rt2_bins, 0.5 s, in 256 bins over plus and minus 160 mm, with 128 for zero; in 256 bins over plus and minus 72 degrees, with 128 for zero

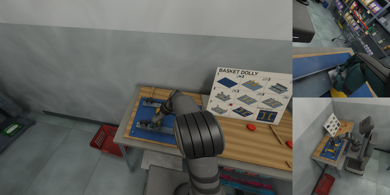R 357 183 923, -1 -2 -100, -50 87 -1, 5, tips 15 26 91, 15 49 92, 5 38 53. Base. Head 11 45. Camera 19 175 1495, 69 14 -71, 19 -98 0

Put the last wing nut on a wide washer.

0 128 127 126 128 128 88 255 128 128 128 128 128 128 128 128 128 128 128 128 128 128
